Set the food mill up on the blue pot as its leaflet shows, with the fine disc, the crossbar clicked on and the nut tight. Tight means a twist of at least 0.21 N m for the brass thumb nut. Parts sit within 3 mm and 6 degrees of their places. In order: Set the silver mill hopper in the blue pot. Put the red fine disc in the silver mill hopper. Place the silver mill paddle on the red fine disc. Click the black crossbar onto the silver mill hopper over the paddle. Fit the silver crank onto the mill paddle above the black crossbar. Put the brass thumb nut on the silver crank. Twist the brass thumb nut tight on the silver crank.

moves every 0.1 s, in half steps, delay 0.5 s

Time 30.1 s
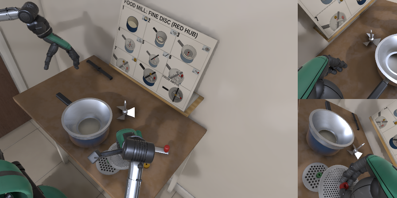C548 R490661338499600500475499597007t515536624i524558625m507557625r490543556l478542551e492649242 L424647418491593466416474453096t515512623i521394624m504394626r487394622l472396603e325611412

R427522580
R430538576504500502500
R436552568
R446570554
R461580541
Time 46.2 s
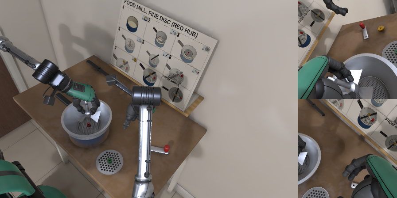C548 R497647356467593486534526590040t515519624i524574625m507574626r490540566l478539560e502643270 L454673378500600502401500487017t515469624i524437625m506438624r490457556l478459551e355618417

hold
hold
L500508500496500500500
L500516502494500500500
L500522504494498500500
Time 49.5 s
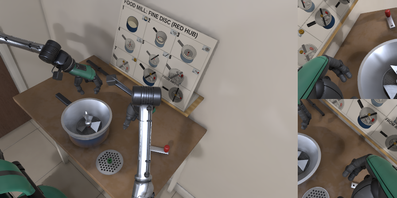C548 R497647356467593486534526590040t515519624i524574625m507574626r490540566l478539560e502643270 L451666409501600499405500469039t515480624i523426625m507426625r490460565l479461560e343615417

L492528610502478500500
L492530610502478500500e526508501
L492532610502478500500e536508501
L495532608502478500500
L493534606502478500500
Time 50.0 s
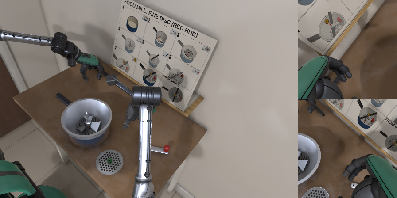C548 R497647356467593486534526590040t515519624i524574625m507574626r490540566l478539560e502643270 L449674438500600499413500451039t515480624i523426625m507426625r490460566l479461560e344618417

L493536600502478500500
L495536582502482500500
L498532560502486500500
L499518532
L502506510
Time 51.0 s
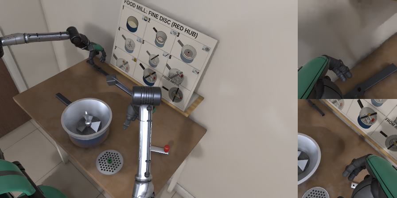C548 R497647356467593486534526590040t515519624i524574625m507574626r490540566l478539560e502643270 L446689482499600499432499426039t515480624i523426625m507426625r490460566l479461560e363625415

L504528498500496500500
L504538496
L502538498500498500500
L500536500
L500528500
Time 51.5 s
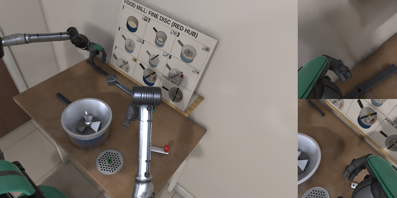C548 R497647356467593486534526590040t515519624i524574625m507574626r490540566l478539560e502643270 L447690482500600500433500426039t515480624i523426625m507426625r490460566l479461560e363625415

L500516498
hold
hold
Lt500498500i500502500m500502500
Lt500496500i500504500m500504500
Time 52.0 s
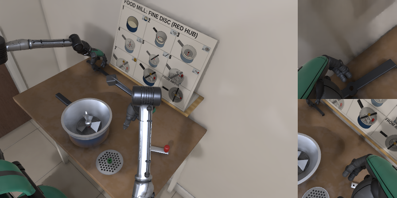C548 R497647356467593486534526590040t515519624i524574625m507574626r490540566l478539560e502643270 L447699481499600499434499425039t515480624i523426625m507426625r490460566l479461560e366630414

Lt500496500
Lt500496500i500504500m500504500
Lt500497500i500504500m500504500
Lt500497500i500504500m500504500
Lt500497500i500504500m500504500
Lt499497500i500504500m500504500
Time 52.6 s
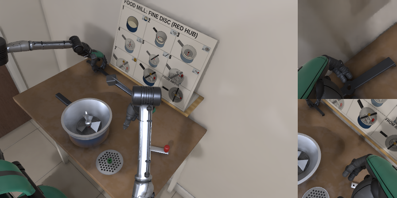C548 R497647356467593486534526590040t515519624i524574625m507574626r490540566l478539560e502643270 L447700481500600500434499425032t515477624i523430625m507430625r490460566l479461560e366630414

Lt499501500i500504500m500504500
Lt499500500i500499500m500499500
Lt501492498i500501499m500502499r500500499l500500499
Lt502485496i499505498m499504498r500500497l500500497
L500496500t502483495i499508498m499507497l501500497
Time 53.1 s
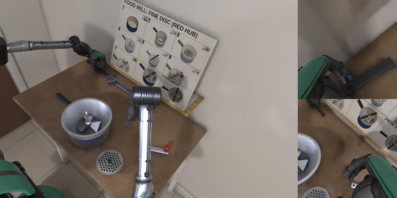C548 R497647356467593486534526590040t515519624i524574625m507574626r490540566l478539560e502643270 L447700481500600500434500425023t515473624i524435625m507435625r490460566l479461560e366630414

L500482500t501485496m500508497r500500497
L500464500i499508498m500508497r500500497l501499498e492478506
L500448500l501500498e488470508
L500444498r500500497l500500498
L500446500l500500498
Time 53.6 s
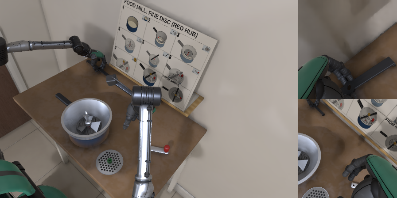C548 R497647356467593486534526590040t515519624i524574625m507574626r490540566l478539560e502643270 L447699481500600500434499425020t516471623i524436625m506435625r490460563l479461557e366630414

L500454500r500499497l500500498
L500472500
Ll500499498
hold
Lr499499499
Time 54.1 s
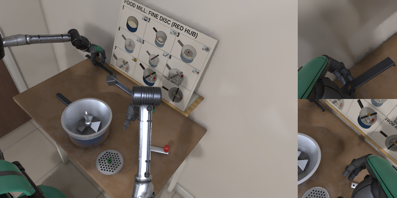C548 R497647356467593486534526590040t515519624i524574625m507574626r490540566l478539560e502643270 L447688482500600500434500425020t516471624i524436625m506436625r490460559l479460554e363624415

L500496498
L500474496500508500500r499499499l500499499
L500446494500518498500
L500416486500528498500
L501400472500534500500
L502394452500538500500e468460505
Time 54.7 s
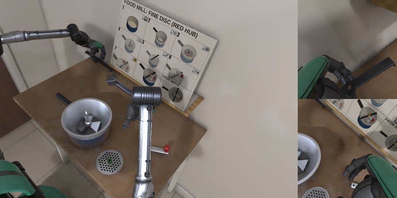C548 R497647356467593486534526590040t515519624i524574625m507574626r490540566l478539560e502643270 L447684481500600500434499425020t516471624i524436625m506436625r490458557l479459552e362623416

L504402434500540500500e464462503
L505416418498540500500
L505430406498540500500
L505446396498538500500
L508460388498540500500
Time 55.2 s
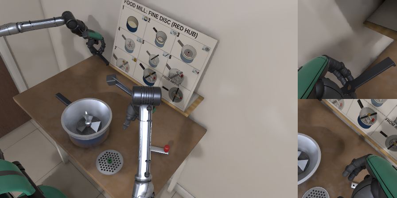C548 R497647356467593486534526590040t515519624i524574625m507574626r490540566l478539560e502643270 L448665476500600500418500443020t516471624i524436625m506436625r490458556l478458551e357616417

L508472382498540500500
L508482380498540500500e484496499
L508490380498540500500e488496500
L508498380496540500500e496500500
L508502380496540500500e500504500
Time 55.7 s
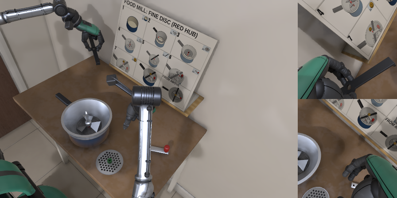C548 R497647356467593486534526590040t515519624i524574625m507574626r490540566l478539560e502643270 L449648452501600500403501474020t516471624i524436625m506436625r490458556l478458551e348612417

L508504380498538500500
L508510378498540500500
L510514380498540500500
L510522382498540500500
L510530386498538500500
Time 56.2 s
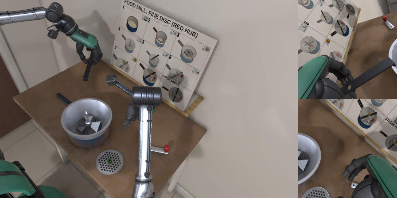C548 R497647356467593486534526590040t515519624i524574625m507574626r490540566l478539560e502643270 L451645422501600499400501508020t516471624i524436625m506436625r490458556l478458551e345611417

L507546394498538502500e532516501
L505558408498538500500e534520499
L504564436498532500500
L503558466498524500500
L500536488500512500500
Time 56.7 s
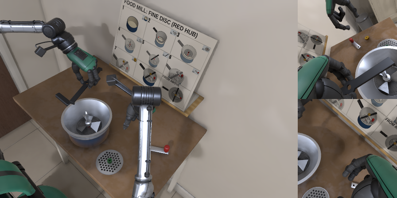C548 R497647356467593486534526590040t515519624i524574625m507574626r490540566l478539560e502643270 L453650392501600498409501542020t516471624i524436625m506436625r490458556l478458551e350615417

hold
hold
hold
L500500500
hold
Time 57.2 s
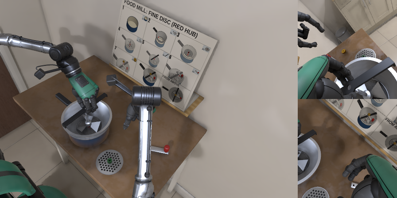C548 R497647356467593486534526590040t515519624i524574625m507574626r490540566l478539560e502643270 L454664378500600497422501563020t516471624i524436625m506436625r490458556l478458551e356620417

L500504502498502500500
L498510504494502500500
L496518504
L496524502
L498526500
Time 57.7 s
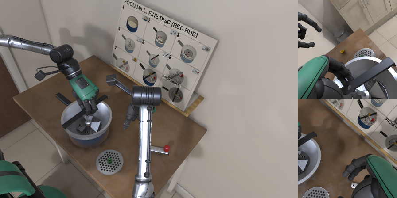C548 R497647356467593486534526590040t515519624i524574625m507574626r490540566l478539560e502643270 L454664378500600498422501562020t516471624i524436625m506436625r490458556l478458551e356620417

L500526498t500486496i498509497r500499500
L502526498
L502524498
L500520500
Lt500488497i499507498m500505498
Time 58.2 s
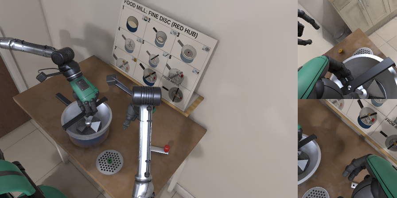C548 R497647356467593486534526590040t515519624i524574625m507574626r490540566l478539560e502643270 L453669378500600495423503563020t516471624i524436625m506436625r490458556l478458551e355623416

L500504502t501486496m500506498
L500498502500500500500i499508498
L500492502
L500486502
L500486500t500488497i499507498m500506498
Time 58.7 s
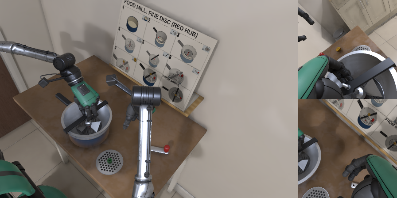C548 R496647356467593486534526590040t515519624i524574625m507574626r490540566l478539560e502643270 L454673378500600495423503563020t515471624i523437625m506436624r490457556l478458551e355625416

L500488498t501486497i499508498
R498498498 Lt501485496m500507498
Lt501483495i499509497m500508497
hold
L498496500500502500500
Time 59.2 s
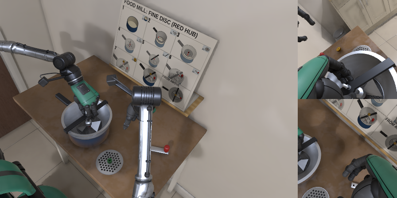C548 R497647356467593486534526590040t515519624i524574625m507574626r490540566l478539560e502643270 L454672378500600495422503563020t515471624i523437625m506436625r490457556l478458551e355625416

L494500502500506502500
L494500504500506502500t501491498i499505499m500504499
L496500502t500501500i499500500m500501500
Li500499500m500499500
Lt500501500i500499500m500498500
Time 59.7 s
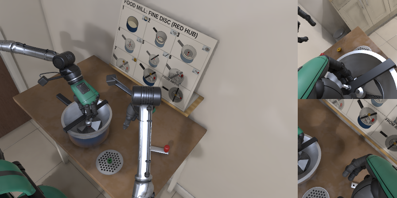C548 R497647356467593486534526590040t515519624i524574625m507574626r490540566l478539560e502643270 L454671378500600495423503563020t515471624i524437625m506436625r490457556l478458551e355625416

Lt500501500i500498500
Lt500502500i500497500m500497500
Lt500507500i500492500m500493500r500501502l500501503
Lt500506500r500502506
Lr500500505l501502506
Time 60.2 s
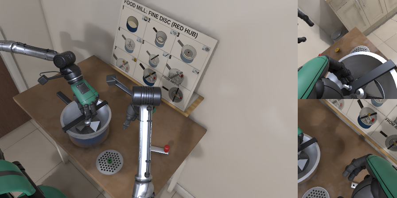C548 R496647356467593486534526590040t515519624i524574625m507574626r490540566l478539560e502643270 L453672379499600495424503565024t515474625i524436625m506435625r490457556l478458551e355625416

Lt500501500r500501503
Lr500500502l500500503
Lr500500502l500500502
Lr500500502
Lr500500502
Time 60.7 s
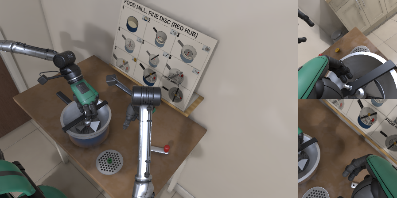C548 R496647356467593486534526590040t515519624i524574625m507574626r490540566l478539560e502643270 L453672379499600495424503565038t514480625i524428625m506427625r490459561l478460555e355625416

Ll501500501
Lr500500502
Lr500501501
R506508500500498498500 L500488500r500501501e502488500
R514522502502496494500 L500466500e502478502
R526542505504494490500t500503500i499499500m500498500 L496446504500496502500
R538562507506490486500t501508499i499497500m500496499r500500499l501500499 L490440512502486506500
R546572509509488482500t500502500i500499500m500499500r499500500l501500500 L481444525500476510500t501501500i500499500m500499500
R550578510511488482500i500499500m500499500r500500501 L473458539500470512500
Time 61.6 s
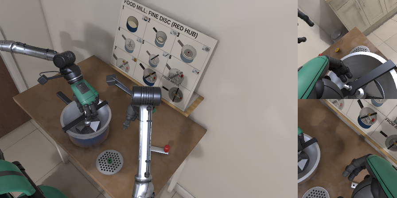C548 R497647356467593486534526590040t515519624i524574625m507574626r490540566l478539560e502643270 L453672379499600495424503565038t514480625i524427625m506427626r490459566l479461559e355624416

R550582510513488480500r500500501 L466468549498468512500i500499500m500499500
R550584512513486480500 L462476553498466514500
R548582510513486480500 L462480553498466514500
R546580509511488482500 L462482553498466514500
R536572505511490484500 L462482555496466514500e462480495
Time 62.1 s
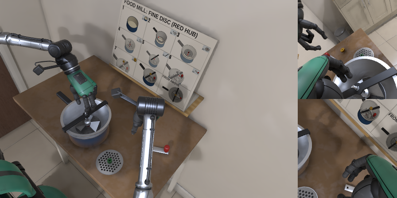C548 R506661358478597488529518594033t515524624i524572625m507572625r490540566l479539559e500647264 L450659382495600495417499556039t515480625i524427625m506427626r490460566l479461559e351617417

R524558505508492488500 L462484555496466514500
R514538500506496492500 L460484555494466512500
R504518500504498496500 L460486555494466512500
L460484557494466512500
L462484555492466512500
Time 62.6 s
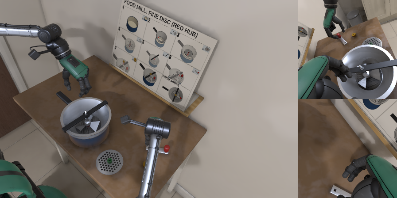C548 R519682361494600496520505598035t515522624i523572625m507572625r490540566l479539560e496652259 L440653395486598490405490530040t515481625i524426625m506426626r490460566l479461559e341614416

R500500500 L462486551492468510500
L466488547492472510500
L475490533496480508500
L487494518498490504500
hold
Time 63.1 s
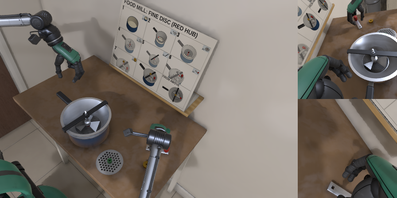C548 R521689361499600500517500598035t515522624i523572625m507572625r490540566l479539560e495653258 L431650408481596480402481503040t515481625i524426625m506426626r490460566l479461559e334612415

hold
hold
R500512500
R502524500
R502534498
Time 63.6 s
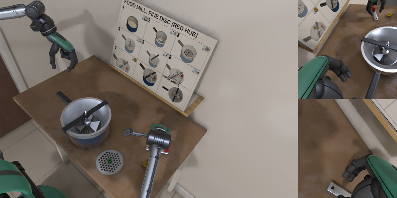C548 R521689361499600500518500598035t515522624i523572625m507572625r490540566l479539560e495653258 L424647418480593470405474484040t515481625i524426625m506426626r490460566l479461559e329611414

R500532498502500500500
R498532498
R500526500
R500516500
L500500500
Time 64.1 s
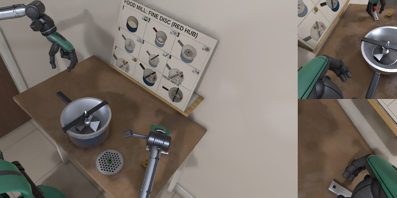C548 R522693361499600500518500598035t515522624i523572625m507572625r490540566l479539560e494654258 L424647418480593471405474484040t515481625i524426625m506426626r490460566l479461559e329611414

hold
Rt500503500i500497500m500497500
Rt500505500i500495500m500495500
Rt500505500i500495500m500495500
Rt500505500i500495500m500495500
